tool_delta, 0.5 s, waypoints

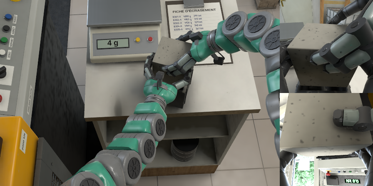R 73 863 594, -67 71 21, -32 -1 -95, 94, tips 0 -56 145, 12 55 147, -12 55 147. L 65 876 571, 32 18 93, 95 -1 -32, 94, tips 0 55 146, 12 -56 147, -12 -56 147. Camera 1943, -3 88 48, 100 3 0

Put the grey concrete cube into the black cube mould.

R502496508493508504485t500532497i500476500m500475499 L494497503501492493485t500469498i500526499m500526499
